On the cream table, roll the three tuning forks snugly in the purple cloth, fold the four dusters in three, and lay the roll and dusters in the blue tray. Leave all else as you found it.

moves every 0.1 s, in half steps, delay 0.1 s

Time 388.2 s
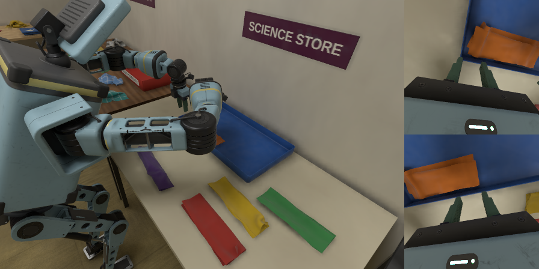C538 R507653451509599506562500421044e497596371 L475652498508599506562500421039e397597518

R489488483 L483488500
hold
R500500500
hold
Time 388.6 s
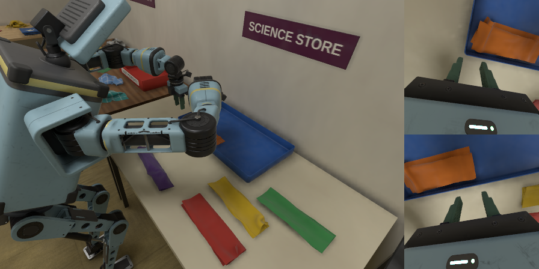C538 R505651449507600505561499421044e497595370 L473651498506600505561500421039e396596519

hold
B500499500
B499496500
B498493500
L501500497 B498490500
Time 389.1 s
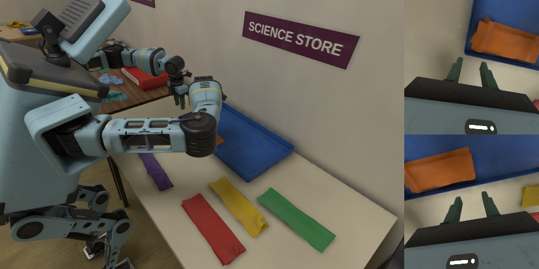C538 R506651448507600505561499421044e498595368 L473651497506600505561500421039e397596518

B497487500
B496485500
B496482499
B496480499
